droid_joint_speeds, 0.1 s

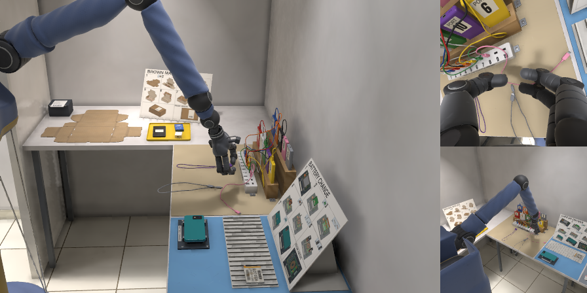R joints 8 119 -93 95 11 3 -76, 164 -1081 139, 27 -34 -90, -92 17 -34, 20, tips 0 -22 158, 15 21 160, -15 21 160. Torso joints 854. Base. Camera -1539 -1182 1012, 91 8 -42, 10 -99 3

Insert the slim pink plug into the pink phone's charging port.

[0.44, 0.00, -0.02, -0.24, -0.81, 0.63, 1.74, 0.87, 0.000, 0.000, 0.000, 0.000, 0.000, 0.000, 0.000, 0.000, 0.000, -0.014, 0.000, 0.000, 0.00]
